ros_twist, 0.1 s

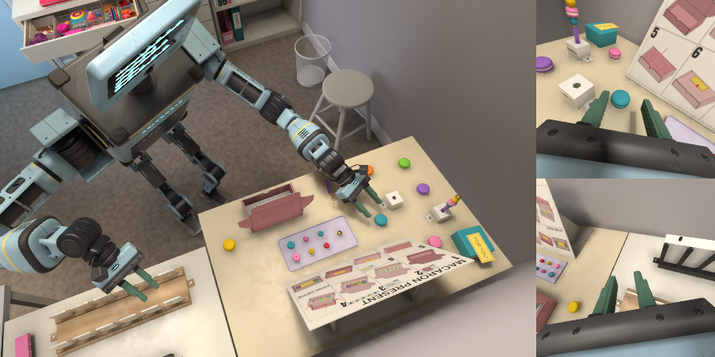R 531 -380 961, 73 1 -68, 0 -100 -2, 28. L 843 240 807, 88 -3 -47, -3 -100 0, 53. Base. Camera 879 -253 1752, -35 34 -87, 77 64 -6

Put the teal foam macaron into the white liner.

right_twist: {linear: {x: 0.000, y: 0.000, z: 0.000}, angular: {x: 0.00, y: 0.00, z: 0.00}}
right_gripper: {position: 0.028}
left_twist: {linear: {x: 0.044, y: 0.009, z: -0.071}, angular: {x: 0.00, y: 0.00, z: 0.00}}
left_gripper: {position: 0.053}
cmd_vel: {linear: {x: 0.000, y: 0.000}, angular: {z: 0.00}}
